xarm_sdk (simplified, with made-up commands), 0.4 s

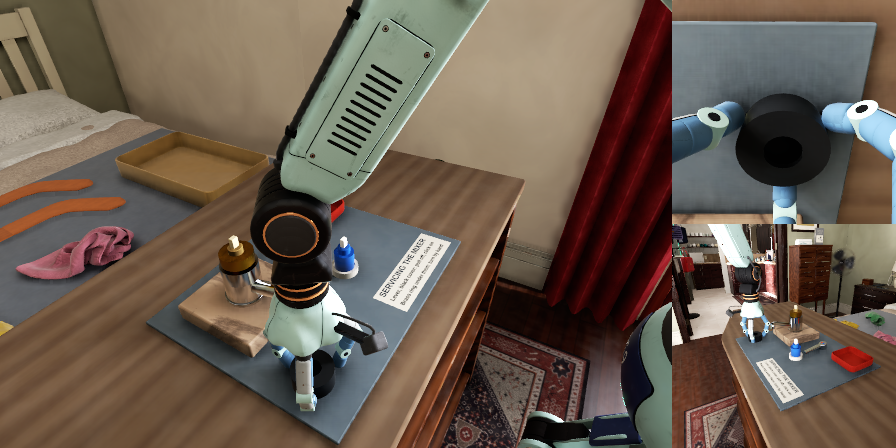R 411 243 24, 0 0 -100, 49 87 0, 58, tips 0 -37 146, 31 19 146, -32 19 146. Base. Camera 198 482 487, 46 -67 -58, -84 -54 -4
arm.set_servo_cartesian([411.1, 243.3, 24.3, 179.8, -0.1, 150.5])
arm.set_gripper_position(348)
arm.move_thumb(0.0, -37.4, 145.6)
arm.move_index(31.1, 18.8, 145.7)
arm.move_middle(-32.2, 19.4, 145.8)
base.move(0.0, 0.0, 0.0)

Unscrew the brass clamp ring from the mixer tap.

arm.set_servo_cartesian([411.9, 243.0, 55.5, 179.9, -0.1, 147.0])
arm.set_gripper_position(405)
arm.move_thumb(0.0, -41.6, 146.2)
arm.move_index(35.8, 21.4, 146.2)
arm.move_middle(-35.9, 21.0, 146.4)
base.move(-0.2, -0.1, 0.0)
